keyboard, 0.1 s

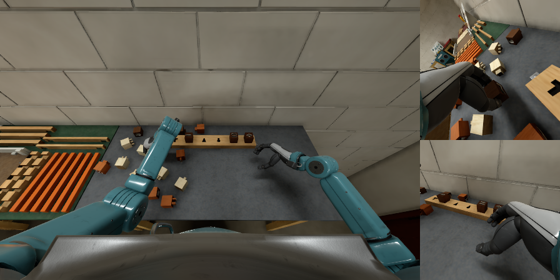R 214 538 307, -62 78 1, 0 -1 100, 59, tips 15 10 125, 21 83 125, 4 84 125. L -251 576 365, 0 100 0, 100 0 0, 34, tips 15 -21 124, 21 -70 125, 4 -70 125. Base. Camera 641, 0 79 61, 100 0 0

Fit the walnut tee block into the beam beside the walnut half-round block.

L> d3 r4 s2 e1 x15
